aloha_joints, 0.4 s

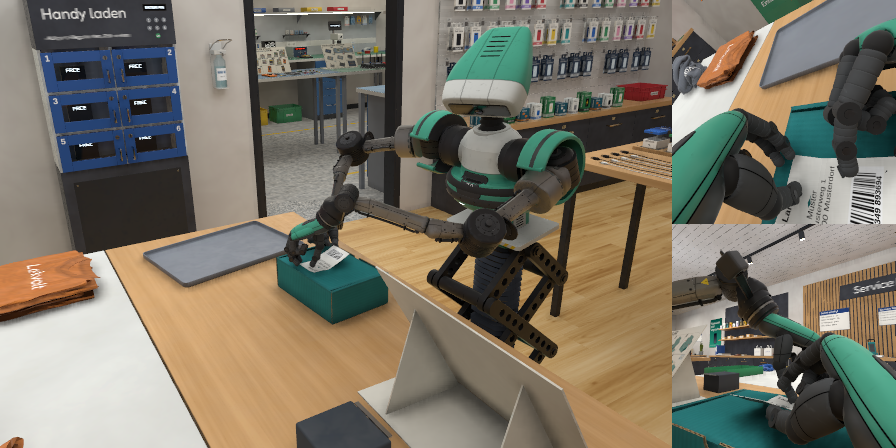R joints 81 66 -105 107 70 36 36, 533 -108 120, 34 86 -37, 66 6 74, 10, tips 15 29 124, 15 63 125, 7 44 74, -10 40 66, -21 39 60. L joints 73 4 -52 65 -124 67 172, 621 -96 103, 5 -6 -100, -59 80 -8, 23, tips 15 -28 124, 23 -66 125, 6 -67 125, -10 -40 66, -21 -39 59. Torso joints 221. Base. Camera 1308 1048 706, -53 -77 -35, -82 57 -2
[1.278, 0.078, -0.910, 1.143, -2.167, 1.163, 3.000, 0.24, 0.015, -0.028, 0.124, 0.023, -0.066, 0.125, 0.006, -0.067, 0.125, -0.010, -0.040, 0.066, -0.021, -0.039, 0.059, 1.409, 1.154, -1.833, 1.861, 1.226, 0.629, 0.627, 0.11, 0.015, 0.029, 0.124, 0.015, 0.063, 0.125, 0.007, 0.044, 0.074, -0.010, 0.040, 0.066, -0.021, 0.039, 0.060, 0.221, 0.000, 0.000, 0.000]

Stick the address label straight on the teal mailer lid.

[1.263, 0.078, -0.914, 1.134, -2.170, 1.146, 2.991, 0.27, 0.016, -0.026, 0.125, 0.023, -0.066, 0.125, 0.006, -0.066, 0.125, -0.010, -0.040, 0.066, -0.021, -0.039, 0.059, 1.487, 1.194, -1.811, 1.933, 1.299, 0.340, 0.660, 0.11, 0.015, 0.029, 0.125, 0.016, 0.063, 0.125, 0.006, 0.044, 0.074, -0.010, 0.040, 0.066, -0.021, 0.039, 0.060, 0.221, 0.000, 0.000, 0.000]
